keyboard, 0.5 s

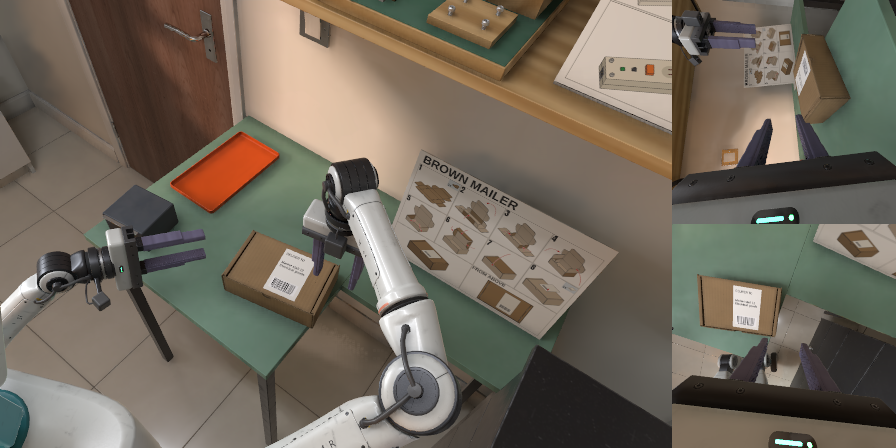R 67 743 457, 0 100 0, 92 0 -39, 60. L -214 808 554, 90 15 40, -8 98 -19, 44. Base. Camera 955, 7 79 61, 100 -9 0

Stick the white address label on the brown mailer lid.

L> a53 r37 s6 z16
